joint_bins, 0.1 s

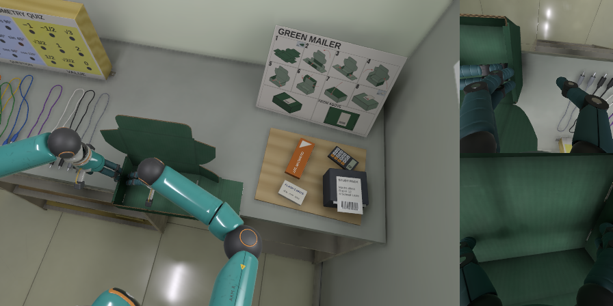R joints 83 24 -62 82 65 -84 -24, 516 52 853, 15 15 -98, -10 99 13, 126, tips 0 -99 128, 12 97 132, -12 97 132. L joints 82 63 -58 105 86 -92 -26, 486 205 941, 6 -2 -100, -8 100 -2, 68, tips 0 41 145, 12 -44 148, -12 -43 147. Torso joints 459. Base. Camera 229 -231 1855, 41 7 -91, 23 -97 3

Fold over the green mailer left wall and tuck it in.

128 128 128 128 128 128 128 255 128 128 128 128 128 128 128 128 128 123 134 133 123 137 138 115 96 128 126 128 128 129 128 128 130 128 128 128 128 128
